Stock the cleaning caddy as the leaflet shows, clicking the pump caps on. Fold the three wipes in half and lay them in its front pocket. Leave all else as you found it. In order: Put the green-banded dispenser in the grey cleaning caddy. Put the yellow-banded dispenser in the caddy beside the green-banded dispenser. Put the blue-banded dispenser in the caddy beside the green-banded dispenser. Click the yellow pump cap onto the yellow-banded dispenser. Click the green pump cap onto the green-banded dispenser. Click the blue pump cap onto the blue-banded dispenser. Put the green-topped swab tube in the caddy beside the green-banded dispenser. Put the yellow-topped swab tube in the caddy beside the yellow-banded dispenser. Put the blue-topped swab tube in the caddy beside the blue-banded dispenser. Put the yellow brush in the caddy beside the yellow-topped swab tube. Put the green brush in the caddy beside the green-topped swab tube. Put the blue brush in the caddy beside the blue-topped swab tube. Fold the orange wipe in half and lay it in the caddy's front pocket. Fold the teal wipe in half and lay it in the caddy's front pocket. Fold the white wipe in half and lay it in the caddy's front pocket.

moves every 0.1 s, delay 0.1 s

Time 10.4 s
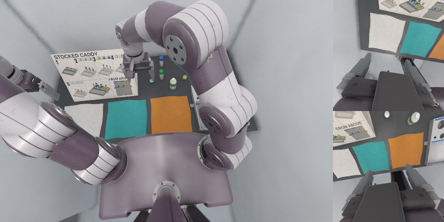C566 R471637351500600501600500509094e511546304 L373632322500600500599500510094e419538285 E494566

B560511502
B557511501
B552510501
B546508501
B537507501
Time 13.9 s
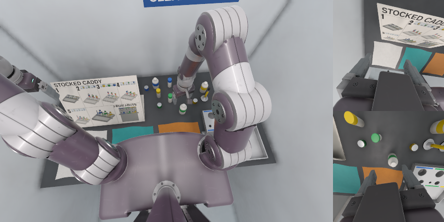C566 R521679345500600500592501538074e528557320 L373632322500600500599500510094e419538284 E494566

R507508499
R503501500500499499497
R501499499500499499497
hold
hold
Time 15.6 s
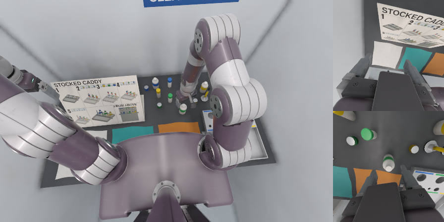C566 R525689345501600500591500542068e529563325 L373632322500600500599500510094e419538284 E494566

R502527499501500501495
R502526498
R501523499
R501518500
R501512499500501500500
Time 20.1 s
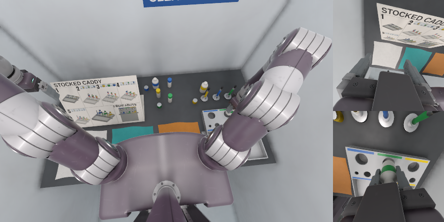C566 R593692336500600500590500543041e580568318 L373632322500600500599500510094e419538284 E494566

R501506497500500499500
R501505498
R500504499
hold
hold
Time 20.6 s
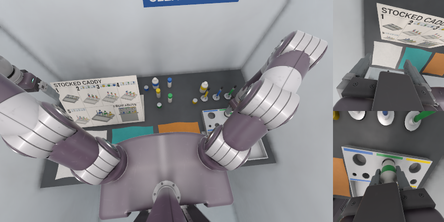C566 R593695335500600500590500543041e580570319 L373632322500600500599500510094e419538284 E494566

hold
hold
hold
R499499498
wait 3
R500500499
R501502499
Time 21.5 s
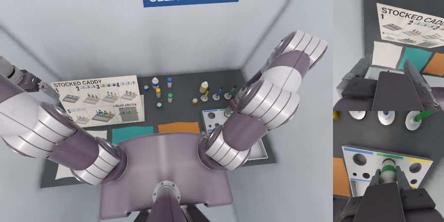C566 R593695335500600500590500543041e580570319 L373632322500600500599500510094e419538284 E494566

R501504499
R501504500
R500504500
R500504499
R500504499
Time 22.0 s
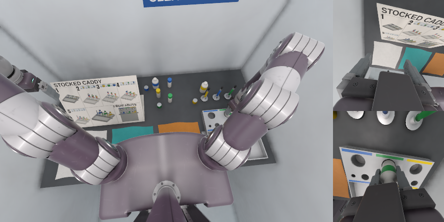C566 R593697335500600500590500543041e581573320 L373632322500600500599500510094e419538284 E494566

R500504499
R500504498
R500504498
R500505499
R500505499
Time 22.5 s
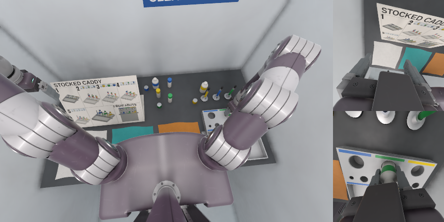C566 R593700335500600500590500543041e582575321 L373632322500600500599500510094e419538284 E494566

R500504499
R500504499
R500504499
R500504499
R500504499
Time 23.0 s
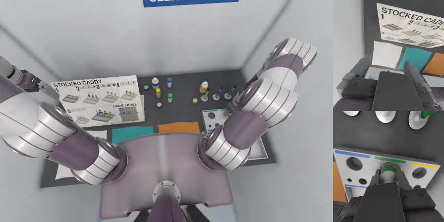C566 R593703335500600500590500543041e583578322 L373632322500600500599500510094e419538284 E494566

R500504499
R500499499
hold
hold
hold
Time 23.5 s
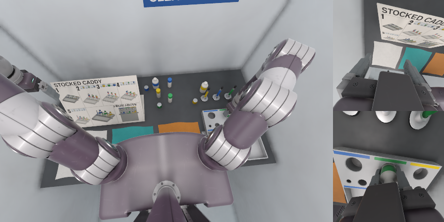C566 R593704335500600500590500543041e583579322 L373632322500600500599500510094e419538284 E494566

hold
hold
R500499499500500500521
hold
hold
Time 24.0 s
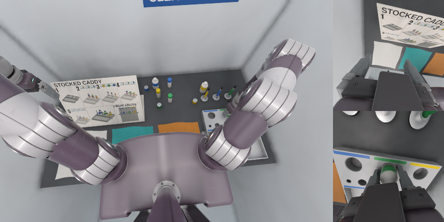C566 R593704335500600500590500543063e583579322 L373632322500600500599500510094e419538284 E494566

hold
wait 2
R501492499
R501483499
R500473499
R499466500
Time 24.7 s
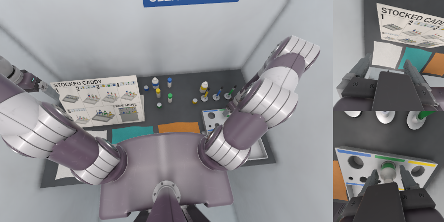C566 R593701335500600500590500543062e582575321 L373632322500600500599500510094e419538284 E494566

R496462504
R492461510
R486463518
R482468526
R479475531
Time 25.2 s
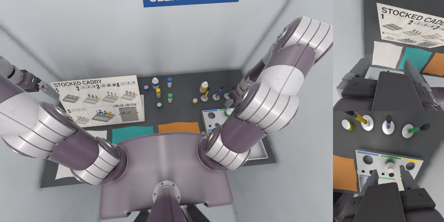C566 R589679342501600500590499543062e573560316 L373632322500600500599500510094e419538285 E494566

R477480533
R475488536
R473496537
R473500538
R473500539
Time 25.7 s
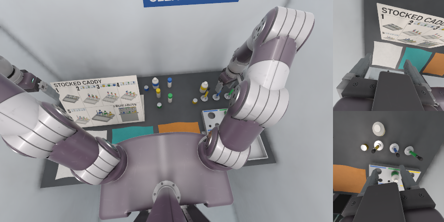C566 R576672361501600499590499543062e562558322 L373632322500600500599500510094e419538284 E494566

R473501538
R474504536
R480513529501503501500
R487521522501506501500
R492521515501506501500
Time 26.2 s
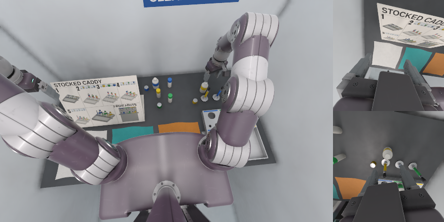C566 R564676380500600499592500540062e555566332 L373632322500600500599500510094e419538284 E494566

R495517509501505500500
R498509504501503500500
R499503500
hold
R500499499
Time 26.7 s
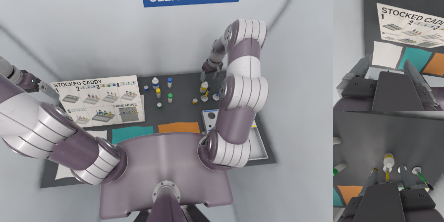C566 R562682383500600500594500534062e554574336 L373632322500600500599500510094e419538284 E494566

R501500500
R501505500
R501510499
R501516499
R501522499
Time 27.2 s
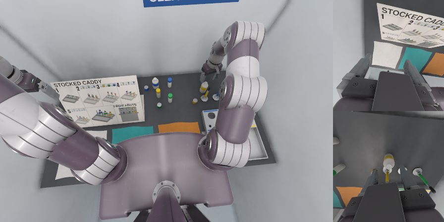C566 R562686383500600500594500534062e554575337 L373632322500600500599500510094e419538284 E494566

R501527498
R501529499501500500497
R501527498501500500497
R501524499
R501518499
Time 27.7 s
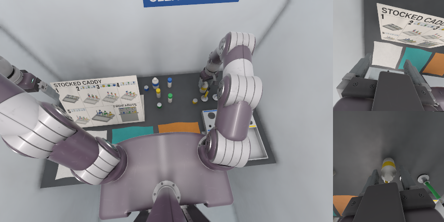C566 R562701383500600500594500534059e555586341 L373632322500600500599500510094e419538284 E494566

R501512499
R501506498
hold
hold
R500499500
R500499500500500500469
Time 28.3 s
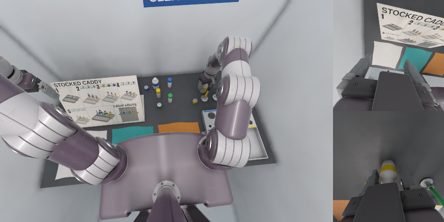C566 R562705383500600500594500534059e555591342 L373632322500600500599500510094e419538284 E494566

hold
hold
hold
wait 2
R501492499
R500484499
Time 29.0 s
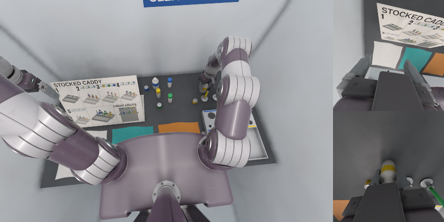C566 R562705383500600500594500534041e555591342 L373632322500600500599500510094e419538284 E494566

R500475499
R500467498
R500460498
R500456499
R501455499
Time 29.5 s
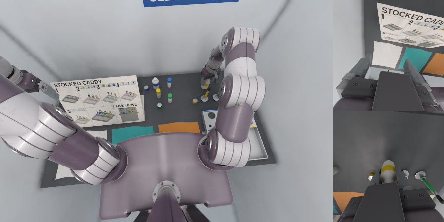C566 R562691383500600501594500534041e554579339 L373632322500600500599500510094e419538284 E494566

R501455498
R503458496
R507464493
R518477486
R528490478
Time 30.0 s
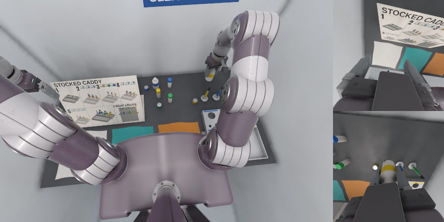C566 R564668382500600501594500534041e554564331 L373632322500600500599500510094e419538284 E494566

R533498473
R535500472
R536500471
R536500471
R535500471
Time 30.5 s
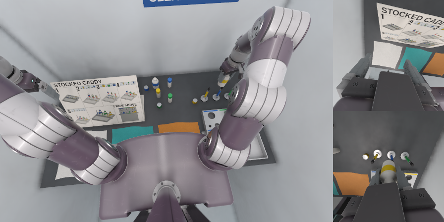C566 R581666368500600501594500534041e563558323 L373632322500600500599500510094e419538284 E494566

R535500471
R535500472
R536501471
R536501472
R534502472
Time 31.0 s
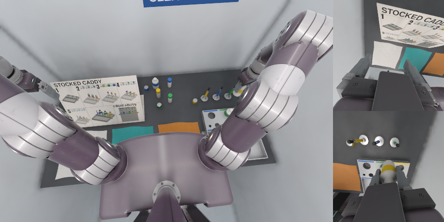C566 R600667353500600500594500534041e574557315 L373632322500600500599500510094e419538284 E494566

R530511475500498500500
R526521478500496500500
R522530482500495499500
R518534486500495499500
R511535490500496499500
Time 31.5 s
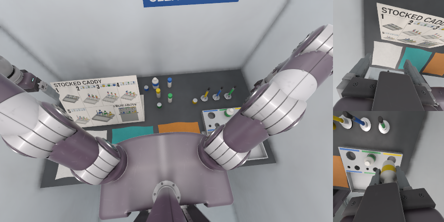C566 R615676340499600500592501539041e585562311 L373632322500600500599500510094e419538285 E494566

R506532494
R502525497
R500518498
R499509499
R500502499
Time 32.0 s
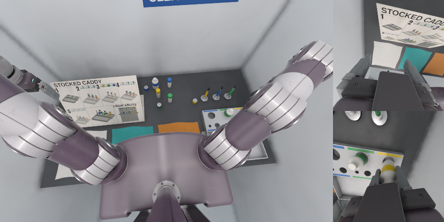C566 R618691337500600500591500542041e592574314 L373632322500600500599500510094e419538284 E494566

hold
hold
hold
R499501499
R499503499
R500504499
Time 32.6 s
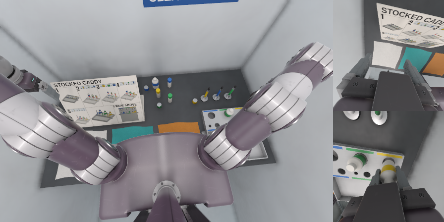C566 R618693337500600500591500542041e592575314 L373632322500600500599500510094e419538284 E494566

R500504499
R500504499
R500504499
R500504499
R500504499
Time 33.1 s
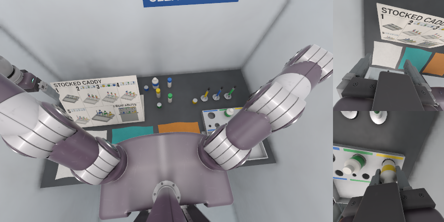C566 R618696337500600500591500542041e593577315 L373632322500600500599500510094e419538284 E494566

R500504499
R500504499
R499503499
R499503499
R500504499
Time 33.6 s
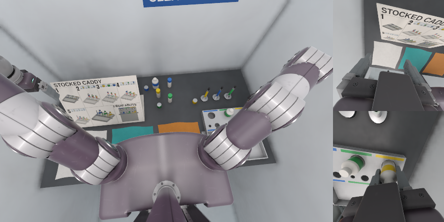C566 R618698337500600500591500542041e593579315 L373632322500600500599500510094e419538284 E494566

R500504499
R500504499
R500504499
R499504498
R499504498
